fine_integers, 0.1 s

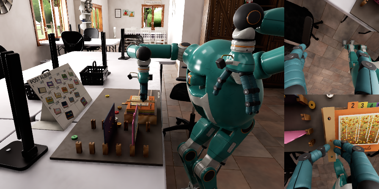R 433 -47 892, 0 1 -100, -41 -91 -1, 7, tips 0 -12 144, 12 12 146, -12 12 146. L 319 424 1053, 0 0 -100, 0 -100 0, 126, tips 0 75 145, 12 -74 147, -12 -74 147. Base. Camera 776 847 1275, -33 -88 -35, -94 35 1
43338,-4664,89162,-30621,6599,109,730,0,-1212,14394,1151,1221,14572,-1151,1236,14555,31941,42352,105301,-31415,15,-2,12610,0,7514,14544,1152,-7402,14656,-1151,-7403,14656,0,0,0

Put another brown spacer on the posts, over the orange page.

43420,-4535,88795,-30676,6755,99,0,0,-175,13899,1151,467,14290,-1151,491,14237,31940,42352,105302,-31415,14,-2,12610,0,7514,14545,1151,-7402,14656,-1152,-7403,14656,-16,-19,-4
